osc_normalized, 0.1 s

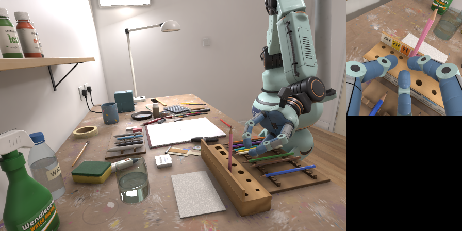R 414 527 100, 85 37 -38, 29 -93 -25, 15, tips 0 -19 147, 12 7 147, -12 7 146. Base. Camera 669 903 328, -16 -94 -30, -98 19 -7

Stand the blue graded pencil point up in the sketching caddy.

[-0.039, 0.008, -0.019, 0.069, 0.216, 0.084, 0.79, 0.000, 0.000, 0.000, 0.000, 0.000, 0.000, 0.000, 0.000, 0.000, 0.000, 0.000, 0.000]
